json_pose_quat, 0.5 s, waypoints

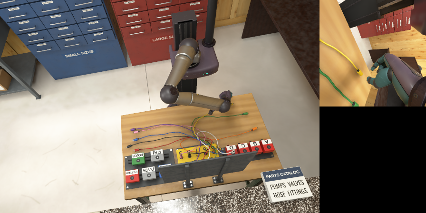R 266 230 77, -7 58 -81, -99 -14 -1, 11, tips 15 28 125, 15 66 126, 7 43 74, -10 40 66, -21 39 59. Base. Camera 1012 -174 1408, -51 -4 -86, 12 99 -12
{"arm": {"position": [0.266, 0.230, 0.077], "rotation": [0.203, -0.719, 0.624, 0.229], "gripper": 0.011, "thumb": [0.015, 0.028, 0.125], "index": [0.015, 0.066, 0.126], "middle": [0.007, 0.043, 0.074], "ring": [-0.010, 0.040, 0.066], "little": [-0.021, 0.039, 0.059]}, "base": [0.000, 0.000, 0.000]}

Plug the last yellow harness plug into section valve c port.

{"arm": {"position": [0.257, 0.245, 0.012], "rotation": [0.279, -0.681, 0.598, 0.319]}}
